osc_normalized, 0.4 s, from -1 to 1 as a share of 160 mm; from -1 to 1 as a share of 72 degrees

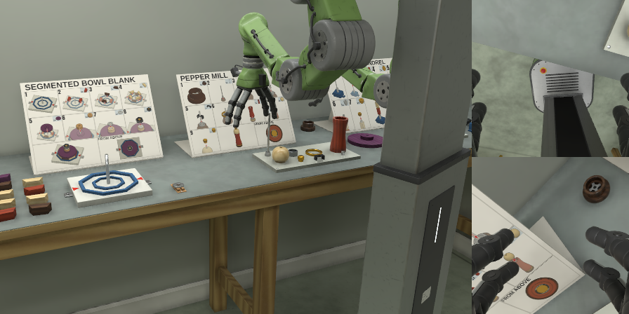R 528 -369 175, 67 -30 -68, -71 -54 -46, 67, tips 18 -42 147, 18 41 147, -18 41 147, -18 -41 147. L 384 64 198, 0 0 -100, -10 -100 0, 126, tips 18 74 147, 18 -74 147, -18 -74 147, -18 74 147. Base. Camera -604 1134 603, 66 -67 -34, -71 -70 2

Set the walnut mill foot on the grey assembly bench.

[-0.168, -0.176, -0.030, -0.259, 0.212, 0.001, -0.06, 0.000, 0.000, 0.000, 0.000, 0.000, 0.000, 0.000, 0.000, 0.000, 0.000, 0.000, 0.000, 0.000, 0.000, 0.000, 0.000, 0.000, 0.000, -1.00, 0.000, 0.000, 0.000, 0.000, 0.000, 0.000, 0.000, 0.000, 0.000, 0.000, 0.000, 0.000, 0.000, 0.000, 0.000]
